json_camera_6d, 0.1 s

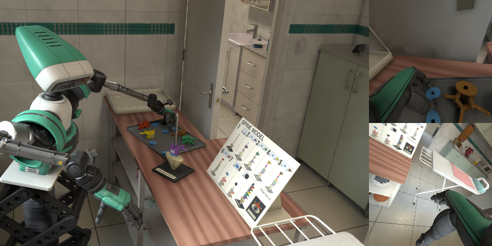R -193 285 1107, -7 91 41, 100 6 4, 96, tips 15 -12 123, 21 106 124, 4 106 125, -13 107 122, -28 104 102. L -66 27 2202, 25 94 23, -48 33 -81, 14, tips 16 -26 124, 16 -67 125, 7 -43 66, -9 -40 58, -21 -40 53. Base. Camera 958, 7 -91 -41
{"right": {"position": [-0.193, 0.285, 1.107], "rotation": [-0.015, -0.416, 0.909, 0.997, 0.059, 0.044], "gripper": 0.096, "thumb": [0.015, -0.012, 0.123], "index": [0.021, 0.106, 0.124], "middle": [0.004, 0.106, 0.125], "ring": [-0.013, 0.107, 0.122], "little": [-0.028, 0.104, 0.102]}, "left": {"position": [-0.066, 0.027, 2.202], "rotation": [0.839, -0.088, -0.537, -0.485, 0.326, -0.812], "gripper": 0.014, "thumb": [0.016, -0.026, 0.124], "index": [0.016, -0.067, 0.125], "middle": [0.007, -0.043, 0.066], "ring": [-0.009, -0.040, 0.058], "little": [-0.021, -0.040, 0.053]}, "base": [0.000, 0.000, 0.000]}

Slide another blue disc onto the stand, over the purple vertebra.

{"right": {"position": [-0.193, 0.285, 1.107], "rotation": [-0.015, -0.416, 0.909, 0.997, 0.060, 0.044], "gripper": 0.096, "thumb": [0.015, -0.012, 0.123], "index": [0.021, 0.106, 0.124], "middle": [0.004, 0.106, 0.125], "ring": [-0.013, 0.107, 0.122], "little": [-0.028, 0.104, 0.102]}, "left": {"position": [-0.064, 0.011, 2.194], "rotation": [0.839, -0.087, -0.537, -0.485, 0.328, -0.811], "gripper": 0.000, "thumb": [0.016, -0.034, 0.122], "index": [0.016, -0.060, 0.124], "middle": [0.007, -0.044, 0.064], "ring": [-0.010, -0.041, 0.057], "little": [-0.021, -0.040, 0.053]}, "base": [0.000, 0.000, 0.000]}
